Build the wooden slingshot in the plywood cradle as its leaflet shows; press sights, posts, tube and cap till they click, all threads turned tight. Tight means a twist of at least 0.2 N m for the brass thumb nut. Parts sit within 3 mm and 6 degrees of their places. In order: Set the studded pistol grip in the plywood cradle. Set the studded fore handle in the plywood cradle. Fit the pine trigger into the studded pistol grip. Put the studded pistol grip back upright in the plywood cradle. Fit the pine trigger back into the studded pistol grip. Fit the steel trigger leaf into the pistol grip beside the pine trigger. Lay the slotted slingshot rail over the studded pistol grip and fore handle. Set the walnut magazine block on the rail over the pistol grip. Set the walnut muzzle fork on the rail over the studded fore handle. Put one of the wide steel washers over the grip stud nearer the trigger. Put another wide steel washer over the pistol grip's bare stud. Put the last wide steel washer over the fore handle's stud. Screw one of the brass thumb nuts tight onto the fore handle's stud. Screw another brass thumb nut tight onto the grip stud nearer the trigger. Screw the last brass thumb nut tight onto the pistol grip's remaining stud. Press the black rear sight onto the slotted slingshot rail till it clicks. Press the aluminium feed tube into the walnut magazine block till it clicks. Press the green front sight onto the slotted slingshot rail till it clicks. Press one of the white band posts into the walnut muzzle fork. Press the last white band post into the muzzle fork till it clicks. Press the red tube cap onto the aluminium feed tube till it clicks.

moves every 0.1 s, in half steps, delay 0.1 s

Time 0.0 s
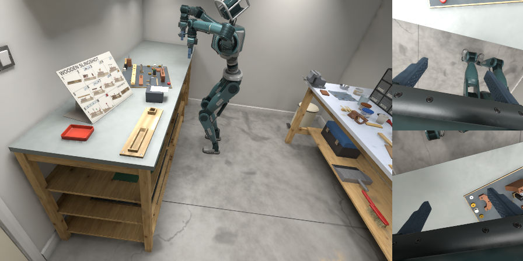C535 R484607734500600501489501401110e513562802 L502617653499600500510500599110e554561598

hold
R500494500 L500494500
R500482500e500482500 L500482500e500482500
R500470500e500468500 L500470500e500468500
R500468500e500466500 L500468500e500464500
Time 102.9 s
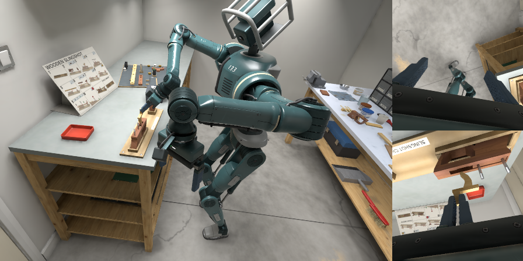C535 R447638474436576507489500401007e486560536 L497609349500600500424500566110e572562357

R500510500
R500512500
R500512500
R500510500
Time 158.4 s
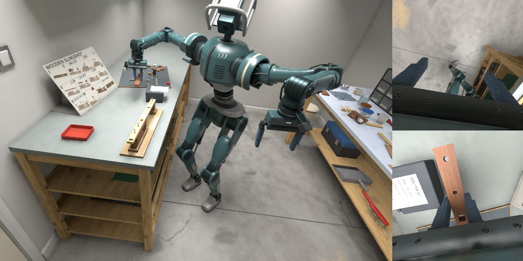C535 R422644574500600500400500493027e454585639 L577609388500600500400500505110e631562440

R515486393500504500500
R516488395500506500500
R517486392e437502414 Le500500500
R517486392498504501500
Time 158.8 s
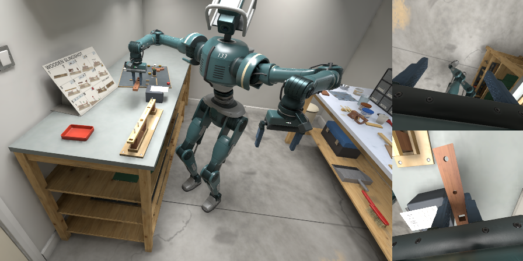C535 R425641551500600501400500497027e439587622 L577609388500600500400500505110e631562440

R515486393498506501500
R518488394499506498500
R517488392499504498500
R517486392500504500500
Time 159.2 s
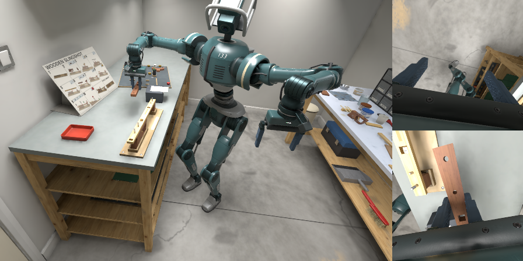C535 R429638528500600500400500500027e430587600 L577609388500600500400500505110e631562440

R517486392500506500500
R517486392
R517486392498504501500e496488393
R517486392498504501500
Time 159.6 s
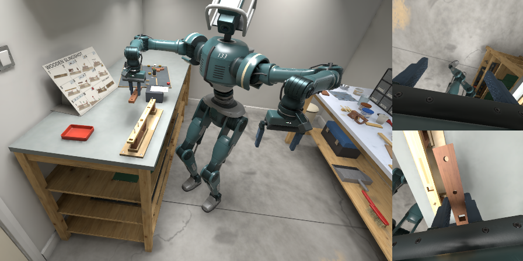C535 R433636505500600501400500504027e427586576 L577609388500600500400500505110e631562440

R517490392498506501500
R515502393
R516516397500504500500
R515534407500504500500
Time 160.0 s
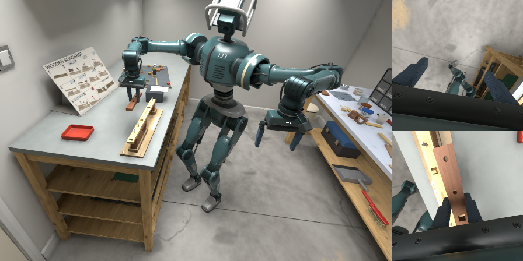C535 R436635482500600501400500507027e432585554 L577609388500600500400500505110e631562440

R512544418498504501500
R506538440
R503528463498502501500
R501514483
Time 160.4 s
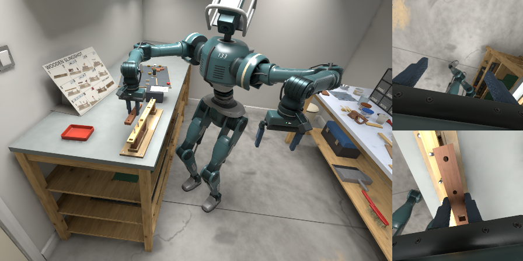C535 R439642467500600500400500510027e438588541 L577609388500600500400500505110e631562440

hold
hold
R498500501
R500500500
R511502498
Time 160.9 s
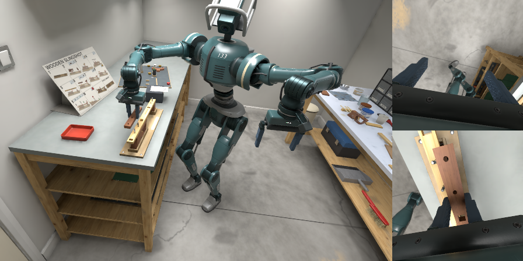C535 R439643465499600500401499510027e438589540 L577609388500600500400500505110e631562440

R524504497
R531506498
R529504499
R518502499
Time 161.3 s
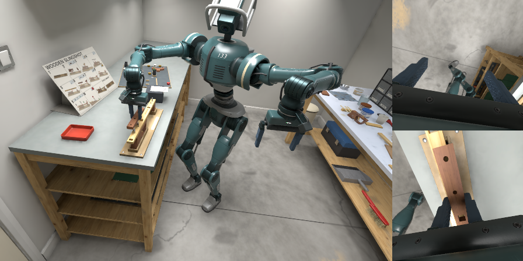C535 R444644465499600500401499510027e439589540 L577609388500600500400500505110e631562440

hold
hold
hold
hold
R503502501
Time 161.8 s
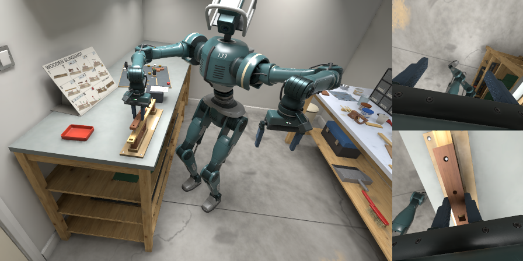C535 R445644465499600500401499510027e439589540 L577609388500600500400500505110e631562440

R503504501
R500508500
R498510501
R500510500
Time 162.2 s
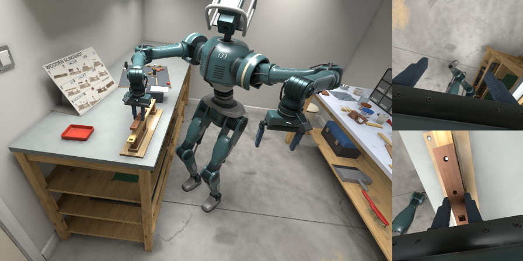C535 R445646465500600500401500510027e439590540 L577609388500600500400500505110e631562440

R500510500
R500510500
R500510500
R500510500
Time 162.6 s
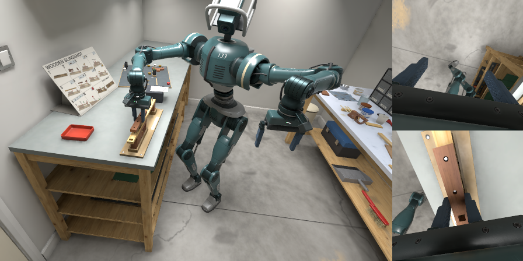C535 R445648465500600500401500510027e439591540 L577609388500600500400500505110e631562440

R500510500
R500510500
R499508498
R500510500
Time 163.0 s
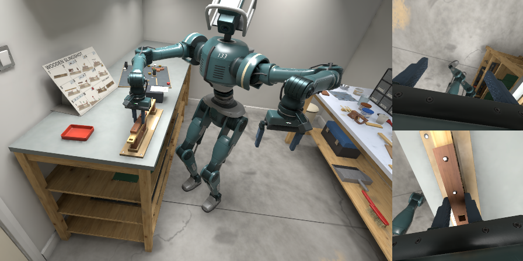C535 R445650465500600500401500510027e439592540 L577609388500600500400500505110e631562440

R500510500
R500510500
R500508500
R500500500
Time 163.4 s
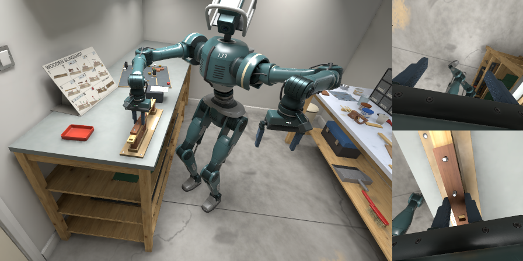C535 R445652465499600500401499510027e439593539 L577609388500600500400500505110e631562440

hold
hold
hold
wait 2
R500500500500500500511
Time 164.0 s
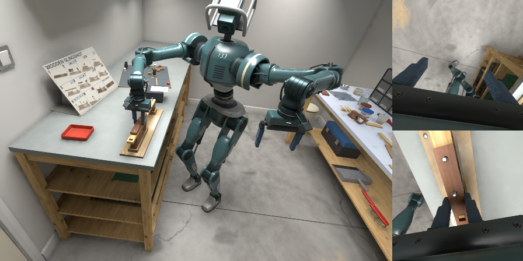C535 R445652465499600500401499510027e439593540 L577609388500600500400500505110e631562440

hold
hold
hold
R500498500
R501486502
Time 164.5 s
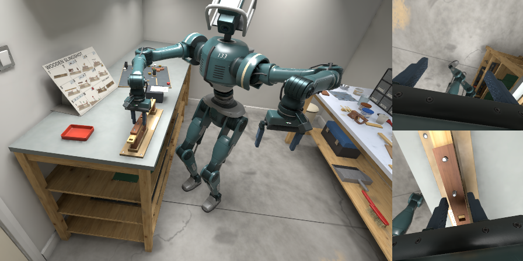C535 R445652465499600500401499510038e439593540 L577609388500600500400500505110e631562440

R499470503500500500533
R498458515500502500500
R492454533500504500500
R485468560500508500500
